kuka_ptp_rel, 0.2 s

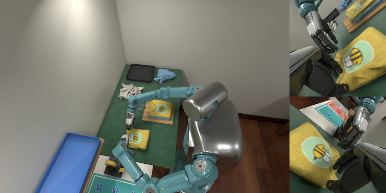R joints 62 24 -48 79 78 -71 -42, 562 -73 65, 2 8 -100, 21 98 8, 27, tips 15 26 124, 21 68 125, 4 68 126. L joints 63 24 -49 80 77 -71 -40, 560 66 65, 2 -8 -100, -22 97 -8, 27, tips 15 -26 124, 21 -68 125, 4 -68 125. Torso joints 246. Base. Camera 291 481 1195, 15 -60 -78, -98 -18 -5

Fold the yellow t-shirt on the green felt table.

R: PTP_REL {A1 -2.31, A2 0.19, A3 0.84, A4 -0.39, A5 1.59, A6 1.78, A7 -3.85}
R: GRIP(27.6)
L: PTP_REL {A1 -2.35, A2 0.24, A3 0.78, A4 -0.16, A5 1.48, A6 1.96, A7 -3.57}
L: GRIP(27.2)
